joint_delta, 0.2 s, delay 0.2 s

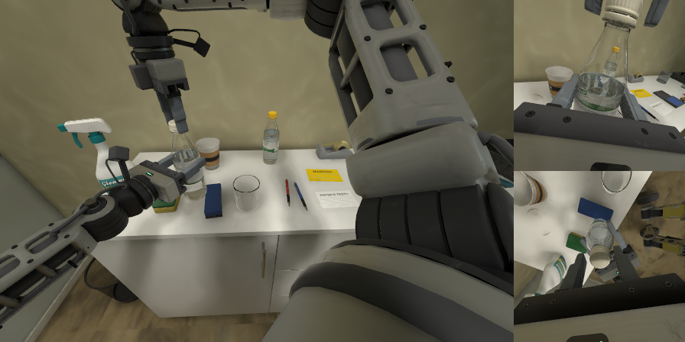R joints 137 33 -128 82 -52 90 130, 480 -219 291, 0 -2 -100, -100 7 0, 45. L joints 68 8 -83 82 -29 2 -84, 483 -229 193, 26 -96 0, -96 -26 -1, 61. Torso joints 408. Camera 99 -64 445, 54 -58 -61, -73 -68 0

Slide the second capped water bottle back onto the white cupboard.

R525465512591359506304500 L500500500501500500500491
